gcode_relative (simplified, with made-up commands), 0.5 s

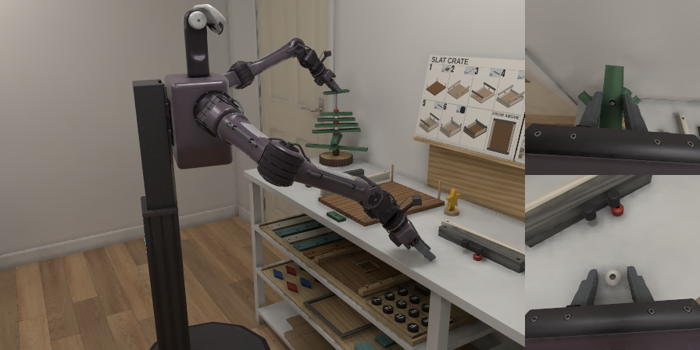R 608 -469 17, 67 -22 -71, -31 -95 0, 42. L 749 515 349, 69 12 -71, 18 -98 0, 29. Base. Camera -155 -1566 668, 24 92 -30, 96 -26 -4

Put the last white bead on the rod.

T1 G91 G1 X-0.1 Y-0.4 Z0.1 A0.0 B0.0 C0.0 S0.0
T2 G91 G1 X0.0 Y-0.2 Z-60.7 A0.0 B0.0 C0.0 S0.1
